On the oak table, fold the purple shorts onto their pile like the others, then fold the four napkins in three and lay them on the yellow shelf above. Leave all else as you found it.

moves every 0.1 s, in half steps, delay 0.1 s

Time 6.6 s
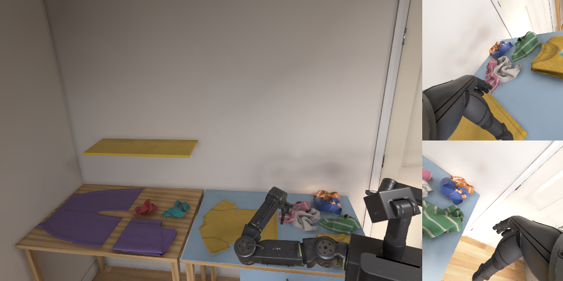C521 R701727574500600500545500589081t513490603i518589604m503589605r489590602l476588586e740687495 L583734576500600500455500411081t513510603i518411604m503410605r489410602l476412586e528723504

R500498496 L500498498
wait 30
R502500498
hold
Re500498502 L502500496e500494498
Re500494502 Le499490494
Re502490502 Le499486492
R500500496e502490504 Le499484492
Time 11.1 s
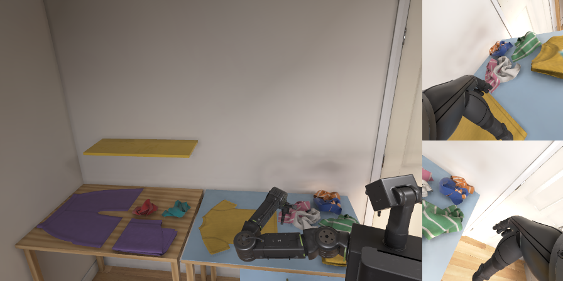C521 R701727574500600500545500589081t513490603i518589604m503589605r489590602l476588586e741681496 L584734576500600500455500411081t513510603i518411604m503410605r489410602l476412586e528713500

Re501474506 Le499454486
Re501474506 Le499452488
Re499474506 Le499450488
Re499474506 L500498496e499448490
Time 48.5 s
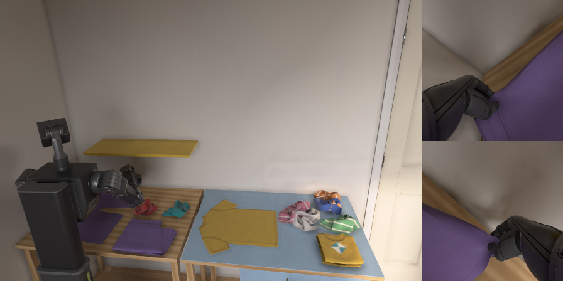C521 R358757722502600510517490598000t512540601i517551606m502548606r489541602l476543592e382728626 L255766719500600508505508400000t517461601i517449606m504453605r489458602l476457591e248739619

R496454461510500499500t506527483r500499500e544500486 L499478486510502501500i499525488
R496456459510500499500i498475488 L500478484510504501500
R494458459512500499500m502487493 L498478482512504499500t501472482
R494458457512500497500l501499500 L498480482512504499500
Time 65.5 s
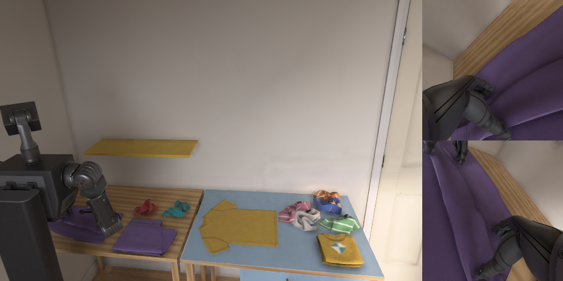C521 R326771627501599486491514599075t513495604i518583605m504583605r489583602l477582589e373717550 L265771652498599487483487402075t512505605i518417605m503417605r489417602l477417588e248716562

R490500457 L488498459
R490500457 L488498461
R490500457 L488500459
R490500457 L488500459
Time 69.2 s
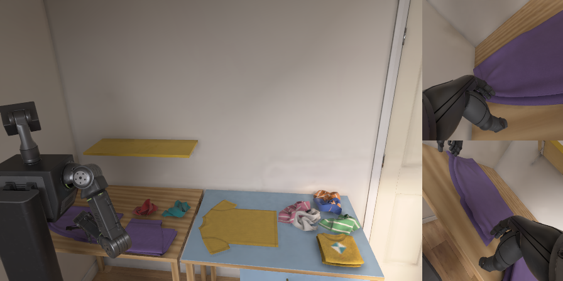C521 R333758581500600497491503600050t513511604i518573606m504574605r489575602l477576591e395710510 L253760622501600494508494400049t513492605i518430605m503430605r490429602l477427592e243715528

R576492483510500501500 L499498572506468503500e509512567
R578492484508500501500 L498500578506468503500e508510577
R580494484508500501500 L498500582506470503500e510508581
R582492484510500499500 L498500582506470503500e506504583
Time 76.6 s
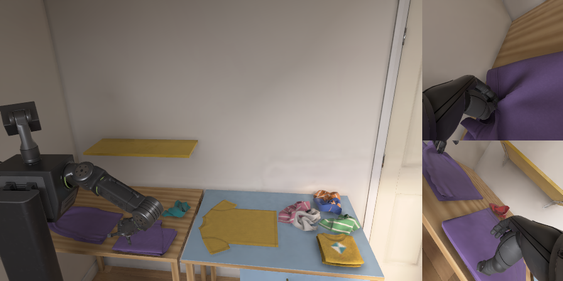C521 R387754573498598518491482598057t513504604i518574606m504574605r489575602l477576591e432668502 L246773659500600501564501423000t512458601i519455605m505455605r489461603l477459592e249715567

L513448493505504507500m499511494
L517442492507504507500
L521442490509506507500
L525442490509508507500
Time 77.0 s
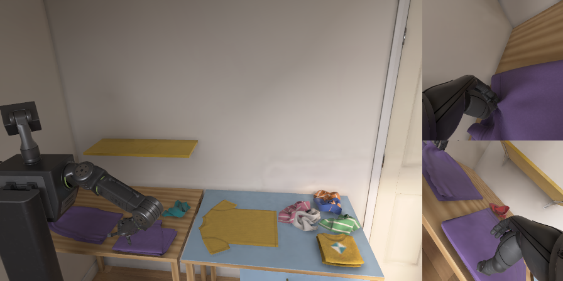C521 R387754573498598518491482598057t513504604i518574606m504574605r489575602l477576591e432668502 L248765658497600503563505422000t512458601i519455605m506455605r489461602l477459592e249716564

L527444491509508507500
L531446489509508507500
L533450489510508505500
L531460491508508505500
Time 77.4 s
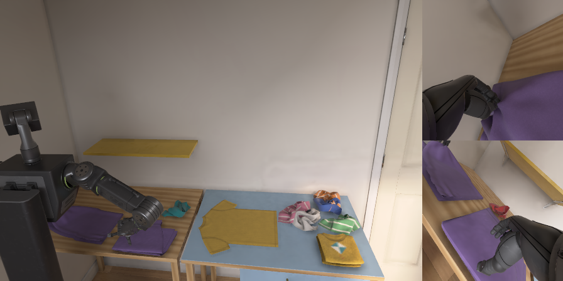C521 R387754573498598518491482598057t513504604i518574606m504574605r489575602l477576591e432668502 L252755657493599510559512420000t512458601i519455605m506455605r489461602l477459592e250717560

L523470494
L512484497
L506492499502502500500l500501500
Li497517491
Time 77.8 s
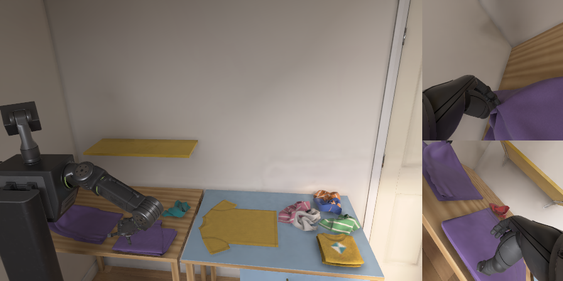C521 R387754573498598518491482598057t513504604i518574606m504574605r489575602l477576591e432668502 L257749656491599513556516419000t510456600i519459604m506455605r489461602l477459592e251717559

Lt507479485i499508496
hold
L498500498t507480486
Li499508495
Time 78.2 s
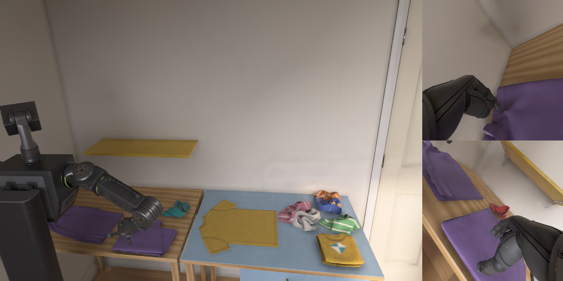C521 R387754573498598518491482598057t513504604i518574606m504574605r489575602l477576591e432668502 L257749656491599514555517418000t510454599i517467601m507452607r489461602l477460592e251717559

Lm497515492
Lr500497500l500496500
hold
Lm501516492l500497500
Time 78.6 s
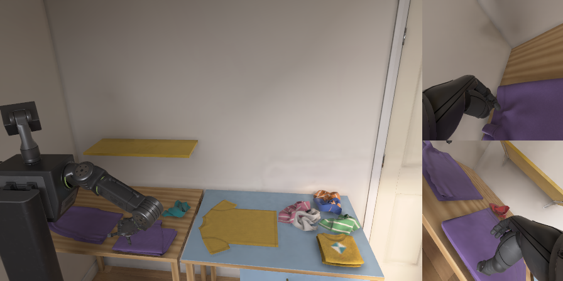C521 R387754573498598518491482598057t513504604i518574606m504574605r489575602l477576591e432668502 L257749656491599514555517418000t509453598i517468600m503451607r489461602l477459592e251717559

Lt508481487
L496500496t507485491i500504498m502513494r500497501l499497501
L495500491498506500500t504509505i501485506m501496499r499487503l497487502
L489500485498512500500t500541510i502464508m501474500r498464502l497472500
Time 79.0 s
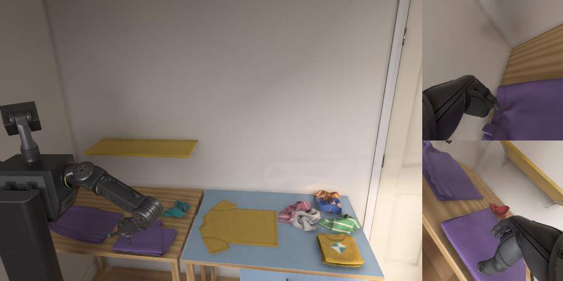C521 R387754573498598518491482598057t513504604i518574606m504574605r489575602l477576591e432668502 L257749656491599514555517418000t509451597i517467601m502451608r489458603l476455592e251717558

L486500479496518498500t500551507i501453504m499466498r499462499l501464495
L480502474496520498500t504544502i500464500m501472498r501474497e452494473
L479504472496522498500t504523497i500481496r502488497
L478506474496524498500t503510498i500493498l501496498
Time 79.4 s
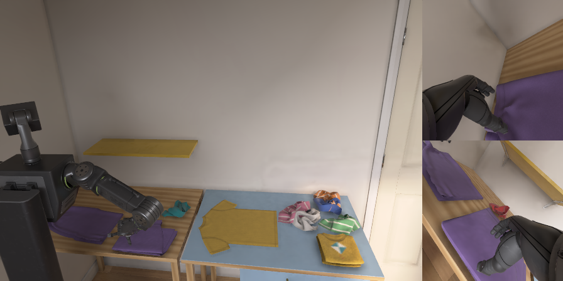C521 R387754573498598518491482598057t513504604i518574606m504574605r489575602l477576591e432668502 L255749652493599513546514413069t511500606i517420607m503417606r488418603l476417589e246717555

L478506476496524498500
L478508478496524498500
L478508480496524498500
L480510482496524498500
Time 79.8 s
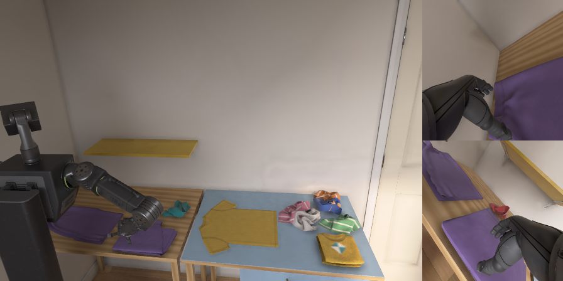C521 R387754573498598518491482598057t513504604i518574606m504574605r489575602l477576591e432668502 L252750648496599511533512406079t513507604i518415605m504415606r489415602l476415588e237715550

L479512484494524497500
L477514486494522497500
L473520487494522499500
L469526491496522500500
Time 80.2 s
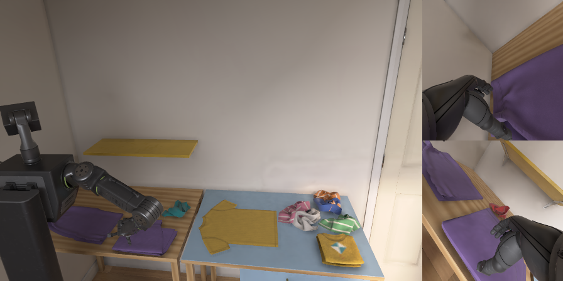C521 R387754573498598518491482598057t513504604i518574606m504574605r489575602l477576591e432668502 L248753645498600508519509402079t513507604i518415605m504415606r489415602l476415588e228712548

L464536494496522500500
L466544499496520498500
L472548499496518500500
L482548500498514500500
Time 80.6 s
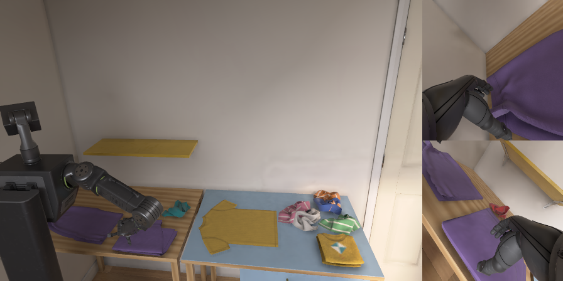C521 R386754573498598518491482598057t513504604i518574606m504574605r489575602l477576591e432668502 L243760645499600506506506400079t513507604i518415605m504415606r489415602l476415588e221707548

L488550499
L494548499500504500500
L498540500
L498528500
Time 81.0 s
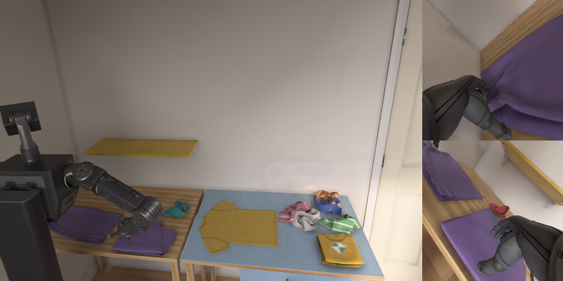C521 R386754573498598518491482598057t513504604i518574606m504574605r489575602l477576591e432668502 L241768645500600505501505400079t513507604i518415605m504415606r489415602l476415588e220707549

hold
hold
L500500498
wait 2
L500500498
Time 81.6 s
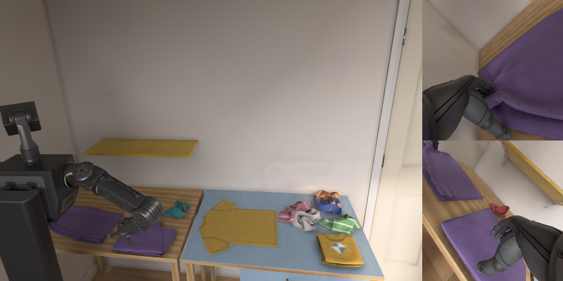C521 R386754573498598518491482598057t513504604i518574606m504574605r489575602l477576591e432668502 L241771645499600505501505400079t513507604i518415605m504415606r489415602l476415588e221708550

L500504498
hold
L498506500
L498506500
L500508500
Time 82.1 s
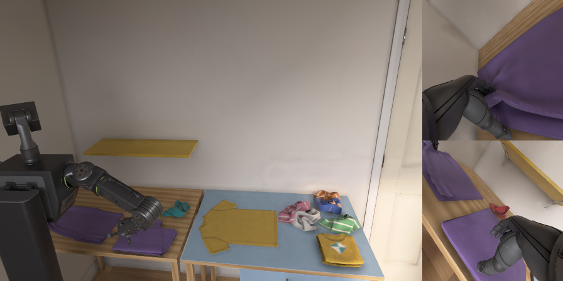C521 R386754573498598518491482598057t513504604i518574606m504574605r489575602l477576591e432668502 L240772645499600505501505400079t513507604i518415605m504415606r489415602l476415588e222708550

L500508500
L500506500
L500506498m500499500
L500506498
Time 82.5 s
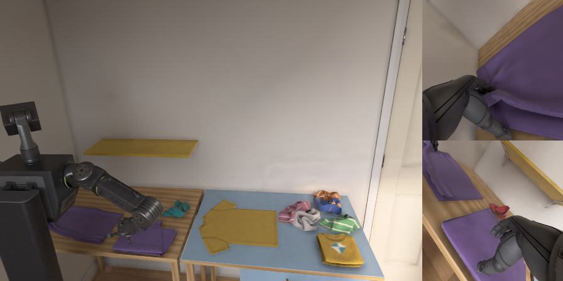C521 R386754573498598518491482598057t513504604i518574606m504574605r489575602l477576591e432668502 L240773645499600505501505400079t513507604i518415605m504415605r489415602l476415588e222708550

hold
hold
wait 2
Lt500494500i500505500m500505500r500504500l501504502
hold
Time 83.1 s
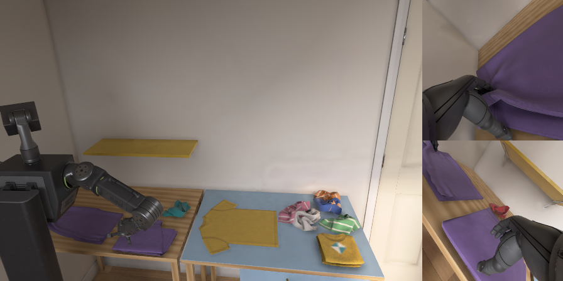C521 R387754573498598518491482598057t513504604i518574606m504574605r489575602l477576591e432668502 L241773645499600506501506400079t513506604i518415605m504415605r489415602l476415588e223708550

Lt500495500i500505500m500505500r500504500l500504502
L498506498t500495500i500506500m500506500r500504500l500504502
Lt500494500i500506500r500504500l500504502
Li500506500m500506501r500504500l500504502
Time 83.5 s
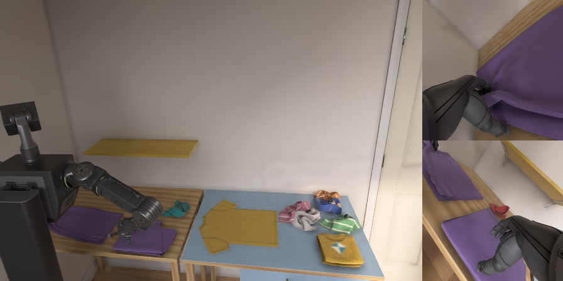C521 R387754573498598518491482598057t513504604i518574606m504574605r489575602l477576591e432668502 L241773645499600506501506400067t513499604i518420605m503419604r489421602l477421590e223708550

Lt500495500i500507500m500506501r500505500l500504501
L500506498t500495500i500507501m500506501r500505500l500505501
Lt500495500i500507500r500505500l500504500
Lt500495500i500506500m500505500r500505500l500501499
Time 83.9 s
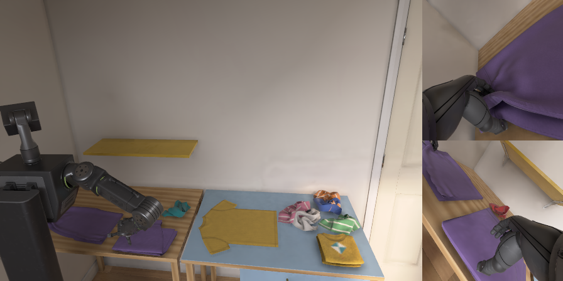C521 R387754573498598518491482598057t513504604i518574606m504574605r489575602l477576591e432668502 L241773645499600507501507400056t513493604i518425605m503423605r490427602l477429593e223708550

Lt500496500m500505500r500505500l499499499
Lt500496500i500506500m500505500r500505500l499498498
Lt500496500m500505501r500505500
Lt500496500i500506500m500505501r500505500
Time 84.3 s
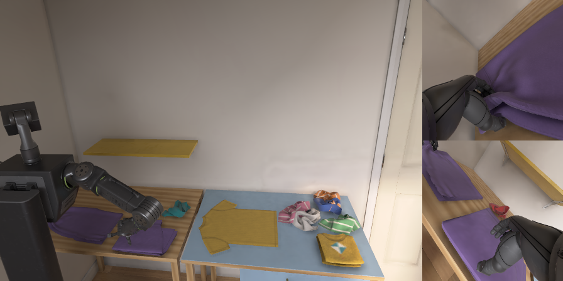C521 R387754573498598518491482598057t513504604i518574606m504574605r489575602l477576591e432668502 L241773645499600507501507400048t513489604i517429605m503427604r490433602l477431593e223708550

Lt500496500i500506500m500505501r500505500l500502499
Lt500496500m500505500r500505500l500505500
Lt500496500i500505500m500505500r500505500l500506500
Lt500496500i500505500m500505500r500505500l500506500
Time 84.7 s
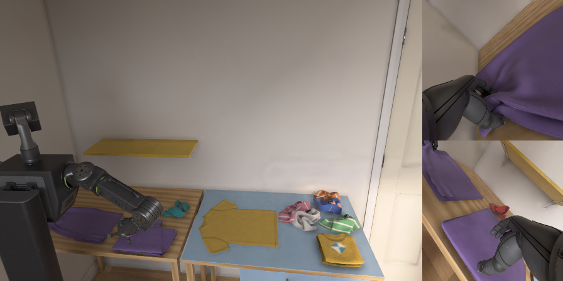C521 R387754573498598518491482598057t513504604i518574606m504574605r489575602l477576591e432668502 L241773645499600507501507400041t513485604i517433605m503431605r490438602l477433591e223708550

L498506496m500504501r500506500l500506500
Lt499496500i500505500m500504501r500506500l500505500
Lt499496500m500504501r500506500l500505500
Lt500496500i500504500m500505500r500506500l500505500
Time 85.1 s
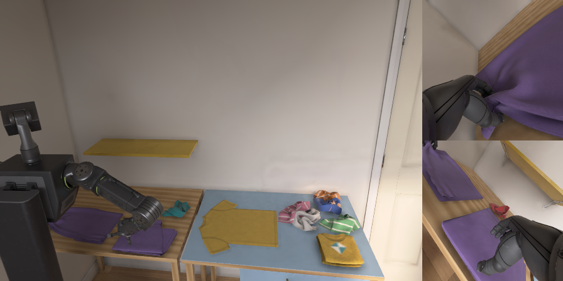C521 R387754573498598518491482598057t513504604i518574606m504574605r489575602l477576591e432668502 L241773645499600506501506400034t513482605i517436605m503434605r490445602l477440592e223708550

Lt500495500i500505500r500506500l500505500
Lt500495500m500505500r500506500l500505500
Lt500495500i500505500r500506499l500505500
Lt500494500i500505500m500504501r500507499l500505500
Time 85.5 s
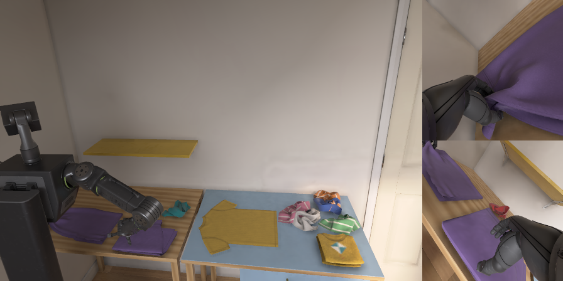C521 R387754573498598518491482598057t513504604i518574606m504574605r489575602l477576591e432668502 L241773645499600506501506400025t513477605i517440605m503439605r489452603l477447592e223708550

L498506498t499494500i500505500m500504501r500506499l500505500
Lt499493499i500505500m500504500r500506500l500505500
Lt499493499i500506500m500505500r500505500l500505500
Lt500492499i500506500m500505500l500505500
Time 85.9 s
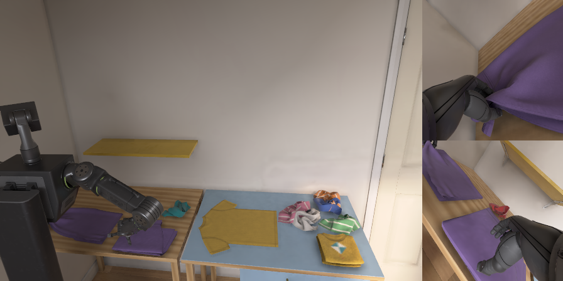C521 R387754573498598518491482598057t513504604i518574606m504574605r489575602l477576591e432668502 L241773645499600506501506400017t513473605i517443606m503443605r489459603l476454592e222708550

Li500507499l500505500
Lt500498499i500503499m500505500l501504500
Lm500505500
Lm500505500
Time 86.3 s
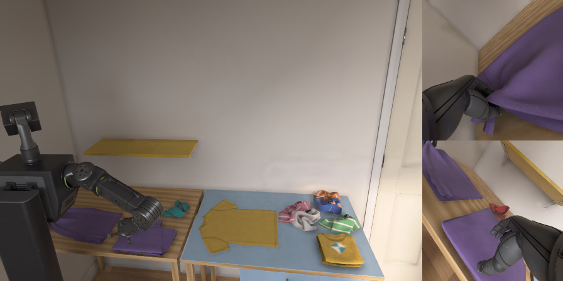C521 R387754573498598518491482598057t513504604i518574606m504574605r489575602l477576591e432668502 L241773645499600506501506400013t513472605i517446606m503447605r489461603l477459592e222708550

Lt501483495i500507498m500503499r500491499l500493500
Lt503469487i500515495m500506497l500491500
L500502496t505461476i499521491m501509495
L504490498500496498500t505465478
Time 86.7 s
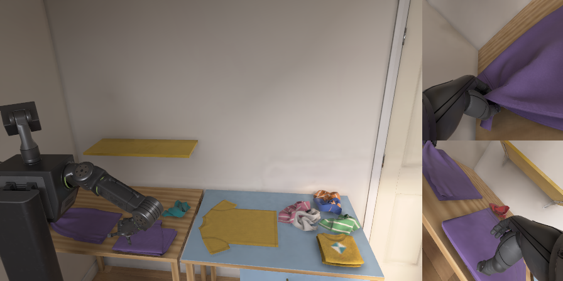C521 R387754573498598518491482598057t513504604i518574606m504574605r489575602l477576591e432668502 L241773645499600506501506400004t514465604i518449605m503449604r489454602l477453592e222708550

L514474499500492498500r501500500
L524456500502488498500i495518492
L532442501504486500500
L536438500506484501500r500501500l500501500
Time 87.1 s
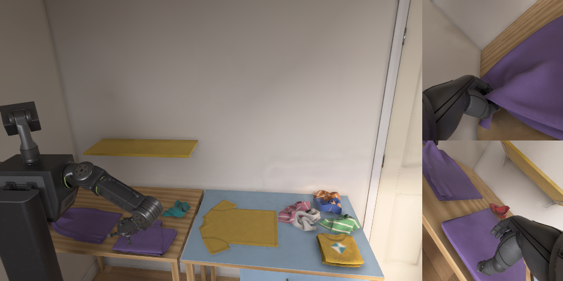C521 R386754573498598518491482598057t513504604i518574606m504574605r489575602l477576591e432668502 L243769645500600506505506400002t514464603i521450605m504449604r490452602l477451592e224709549

L538438500506486501500
L542440498506488501500
L544440498508490501500
L546442499508492501500i499520491
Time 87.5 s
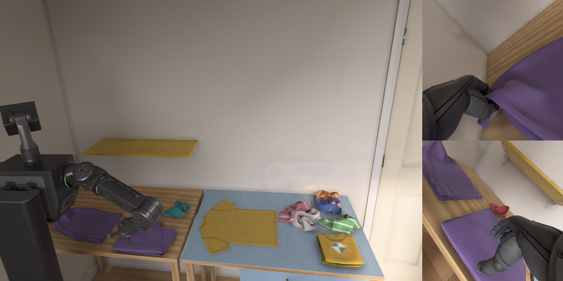C521 R387754573498598518491482598057t513504604i518574606m504574605r489575602l477576591e432668502 L250757645499599510514510402002t513463603i518449605m504449604r490452602l477452592e229712547

L548442499508494501500
L552444499508496501500
L555448497508496501500
L557452498508496501500
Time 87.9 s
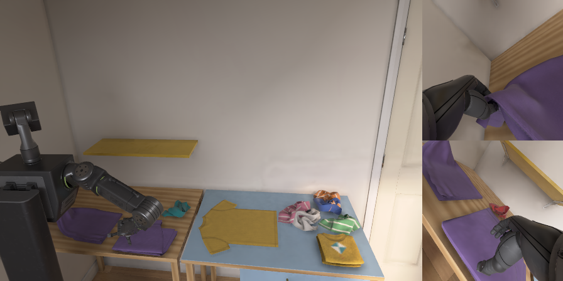C521 R387754573498598518491482598057t513504604i518574606m504574605r489575602l477576591e432668502 L259747645498599515518515403002t511463603i513449605m504449604r490452602l477452592e235714546

L559458498508496501500
L561466496508498501500
L563470494508500501500
L563474494508502501500
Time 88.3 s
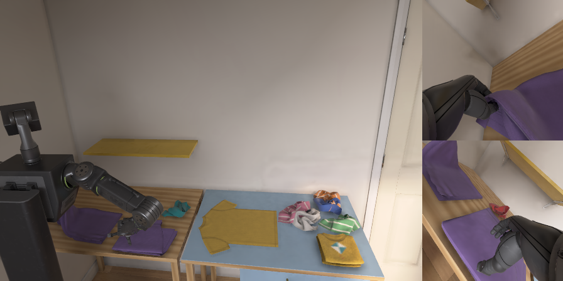C521 R387754573498598518491482598057t513504604i518574606m504574605r489575602l477576591e432668502 L270740645496598520520520404002t511463603i514449605m504448604r489452602l477452592e242717547

L567476493508504501500m500510496e536506506
L569478493508504501500e534506505
L571482491508506501500
L571484491508506501500
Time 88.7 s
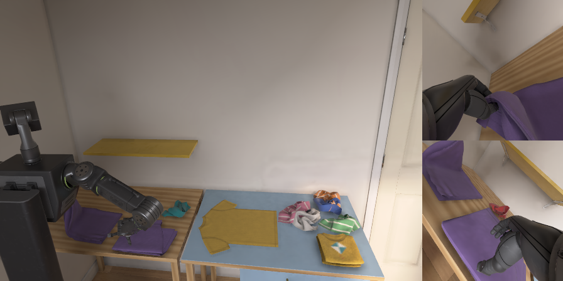C521 R387754573498598518491482598057t513504604i518574606m504574605r489575602l477576591e432668502 L282736644496597524518525405002t511463603i514448605m503448604r489452602l477452592e249718548

L571486491508506501500
L571490489506506501500
L569496489506506501500
L569502489504508498500
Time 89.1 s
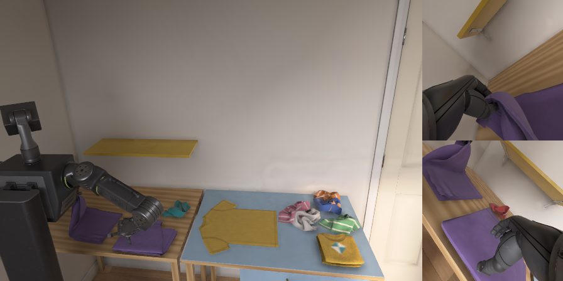C521 R387754573498598518491482598057t513504604i518574606m504574605r489575602l477576591e432668502 L295734643496596528514529405002t511463603i514448605m503448604r489452602l477452592e257719548

L569508489502510498500
L570514487500512498500
L568518487500512498500
L568522487500510498500e528500505
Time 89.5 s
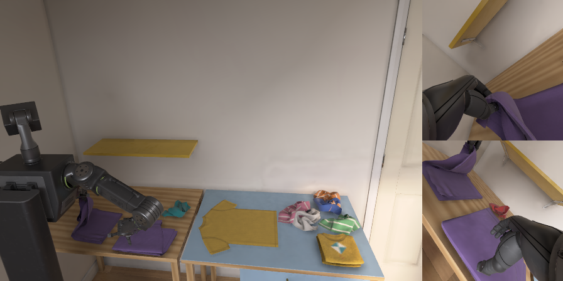C521 R387754573498598518491482598057t513504604i518574606m504574605r489575602l477576591e432668502 L306735642497595530509530405002t511463603i514448605m503448604r489452602l477452592e264719548

L566524486500510500500e525498507
L563526488500510500500e514498519
L561528488500510498500e506498525
L559532488498510498500e508498523
